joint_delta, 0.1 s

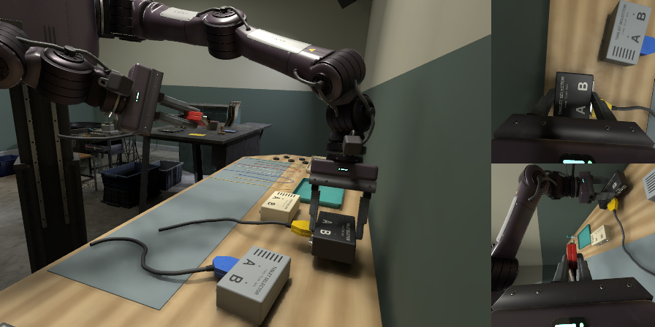R joints 65 15 -86 94 -19 2 -40, 427 262 246, 2 95 -30, 23 -30 -93, 15. L joints 81 35 -118 25 -57 37 -139, 634 457 66, 16 -20 -97, -79 -62 0, 69. Torso joints 824. Camera 938 61 299, -82 52 -25, 53 85 5

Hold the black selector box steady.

R500500500502500498501485 L564611587675433398503490
